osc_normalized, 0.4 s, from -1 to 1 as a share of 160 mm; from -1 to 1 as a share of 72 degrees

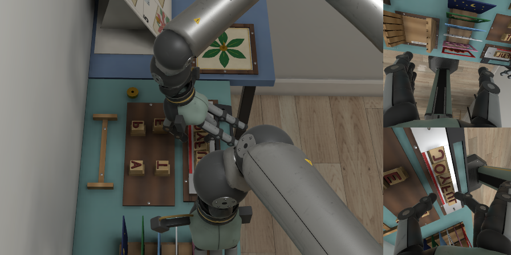R 465 -356 68, -26 7 -96, -93 26 27, 35, tips 0 -30 145, 23 101 131, 0 22 146, -23 99 132. L 485 -28 250, 0 0 -100, 0 -100 0, 126, tips 0 76 145, 23 -74 147, 0 -74 147, -23 -74 147. Base. Camera 597 361 1214, -9 -54 -84, -99 9 5

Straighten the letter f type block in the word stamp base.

[0.001, 0.001, -0.018, 0.001, 0.011, 0.113, 0.45, 0.000, -0.006, 0.010, 0.000, 0.013, -0.014, 0.000, 0.091, 0.026, 0.000, 0.003, 0.001, 0.000, 0.000, 0.000, 0.000, 0.000, 0.000, -1.00, 0.000, 0.000, 0.000, 0.000, 0.000, 0.000, 0.000, 0.000, 0.000, 0.000, 0.000, 0.000, 0.000, 0.000, 0.000]
